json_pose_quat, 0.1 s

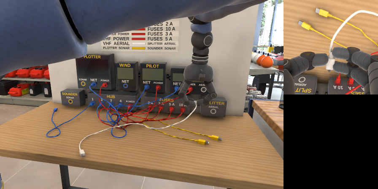R 735 -535 135, 12 2 -99, -11 99 1, 7, tips 0 -16 158, 15 11 159, -15 15 160. Base. Camera -103 -538 413, 93 26 -28, 27 -96 0
{"arm": {"position": [0.735, -0.535, 0.135], "rotation": [0.061, -0.055, 0.997, 0.009], "gripper": 0.007, "thumb": [0.000, -0.016, 0.158], "index": [0.015, 0.011, 0.159], "middle": [-0.015, 0.015, 0.160]}, "base": [0.000, 0.000, 0.000]}

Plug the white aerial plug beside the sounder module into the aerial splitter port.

{"arm": {"position": [0.764, -0.585, 0.135], "rotation": [0.062, -0.055, 0.997, 0.004], "gripper": 0.000, "thumb": [0.000, 0.006, 0.143], "index": [0.015, -0.006, 0.149], "middle": [-0.015, -0.005, 0.149]}}
